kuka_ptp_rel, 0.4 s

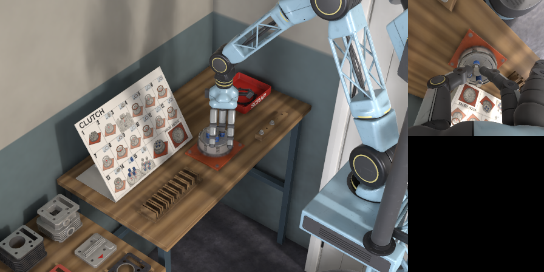R joints 12 24 16 116 -10 41 -115, 634 13 120, 0 0 -100, -58 82 0, 14, tips 0 -20 176, 30 123 159, 0 18 178, -30 122 159. Torso joints 487. Base. Camera -359 1367 1486, 47 -60 -65, -78 -63 1

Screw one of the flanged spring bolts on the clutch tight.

PTP_REL {A1 2.89, A2 0.93, A3 3.59, A4 0.21, A5 -2.82, A6 -0.31, A7 -19.04}
GRIP(14.3)
